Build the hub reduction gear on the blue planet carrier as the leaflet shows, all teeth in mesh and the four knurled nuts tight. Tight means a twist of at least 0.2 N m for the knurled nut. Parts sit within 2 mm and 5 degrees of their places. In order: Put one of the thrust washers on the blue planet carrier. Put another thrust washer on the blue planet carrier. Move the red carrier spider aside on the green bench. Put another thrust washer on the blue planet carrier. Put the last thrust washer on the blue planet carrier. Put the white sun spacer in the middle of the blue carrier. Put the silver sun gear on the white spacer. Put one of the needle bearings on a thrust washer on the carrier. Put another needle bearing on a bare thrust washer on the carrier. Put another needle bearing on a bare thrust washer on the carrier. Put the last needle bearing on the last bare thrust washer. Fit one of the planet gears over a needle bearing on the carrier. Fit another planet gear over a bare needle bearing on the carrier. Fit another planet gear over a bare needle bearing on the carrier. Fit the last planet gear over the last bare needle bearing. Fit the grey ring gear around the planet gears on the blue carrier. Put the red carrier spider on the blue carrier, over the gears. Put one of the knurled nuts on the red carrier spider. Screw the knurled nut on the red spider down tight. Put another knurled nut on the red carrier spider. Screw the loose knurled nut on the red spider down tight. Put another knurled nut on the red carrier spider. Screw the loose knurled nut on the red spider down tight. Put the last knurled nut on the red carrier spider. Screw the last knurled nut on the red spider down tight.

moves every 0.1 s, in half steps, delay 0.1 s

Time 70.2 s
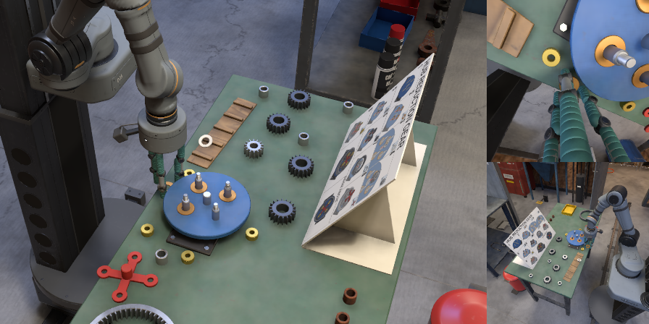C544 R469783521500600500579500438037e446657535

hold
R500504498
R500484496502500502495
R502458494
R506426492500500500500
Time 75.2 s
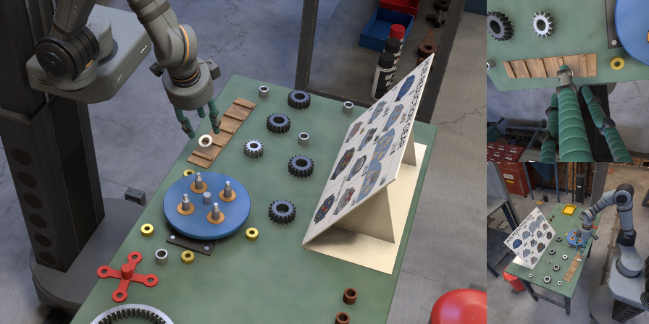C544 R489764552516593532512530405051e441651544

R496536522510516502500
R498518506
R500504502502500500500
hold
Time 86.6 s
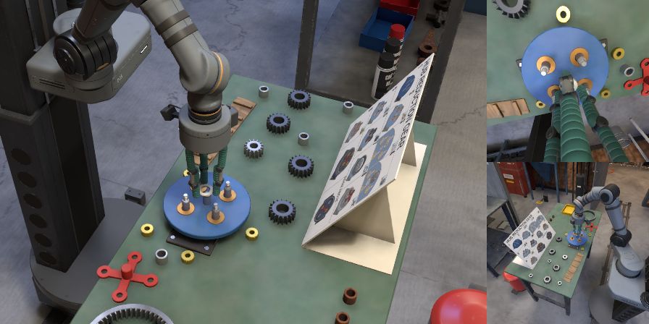C544 R492763501500600500517500401032e455656532

R504500500
R506502498
R506508498
R504516500
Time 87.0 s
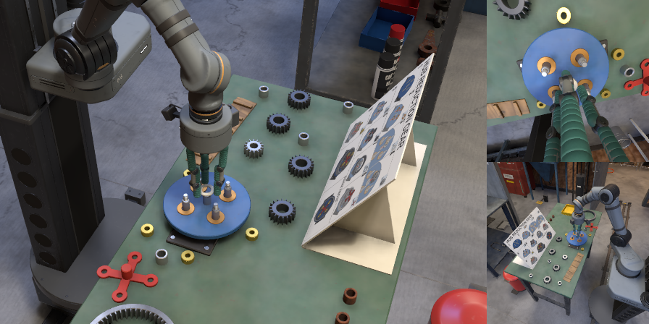C544 R493764501500600500517500401032e456656532

R502524500
R502530500
R502530498
R504528498
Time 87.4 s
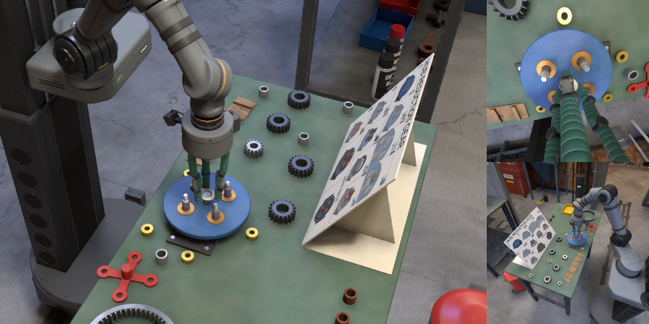C544 R493769501500600500517500401033e458659530

R504516500
hold
hold
R504500498
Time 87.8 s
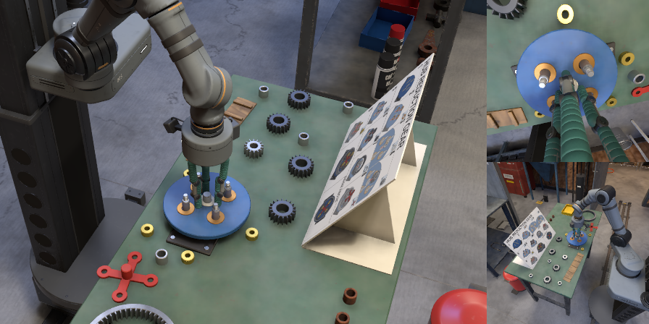C544 R493772501500600500517501401032e459659529

hold
R504500498500500500514
R504500498500500500506
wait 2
R500488500
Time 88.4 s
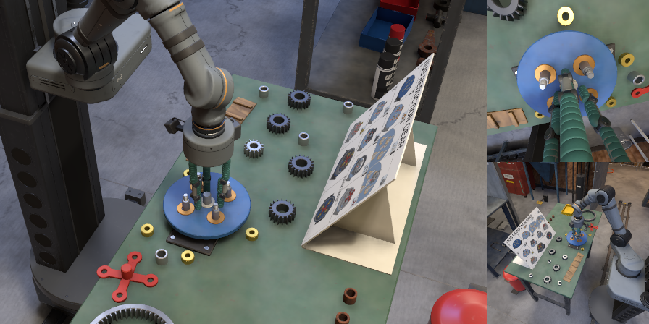C544 R494772501500600501517501401038e460660529

R500466500
R508442510
R517428530
R529442555500500500519
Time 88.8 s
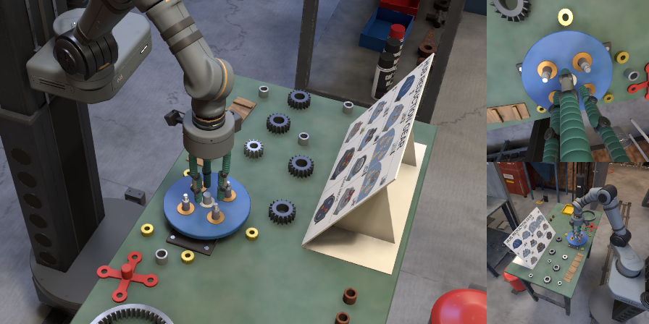C544 R495765502500600501517501401038e457657532

R542472579e505488544
R548500591
R548516593
R546526591
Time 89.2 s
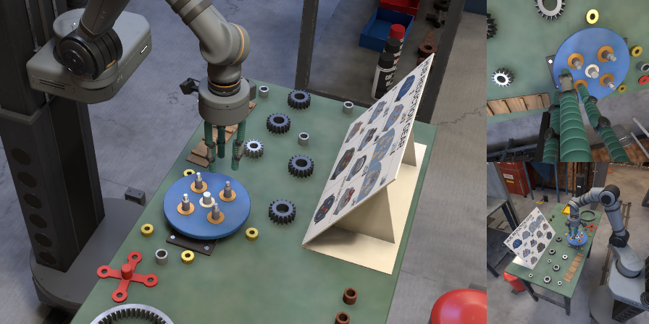C544 R503758517500600500517500401039e458654541

R546532591
R544532589
R544532589
R538528579
